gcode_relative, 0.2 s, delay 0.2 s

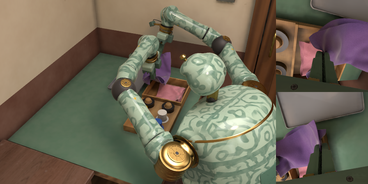R 689 -271 165, 8 25 -97, 38 -90 -20, 3. L 600 -132 135, 11 -27 -96, 37 -88 29, 3. Base. Camera -252 764 955, 59 -55 -59, -69 -72 -3

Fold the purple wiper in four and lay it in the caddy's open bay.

T1 G91 G1 X-15.4 Y-7.4 Z-7.4 A-2.1 B1.4 C0.4 S1.1
T2 G91 G1 X-13.5 Y-15.0 Z-19.3 A0.0 B0.0 C0.0 S0.0
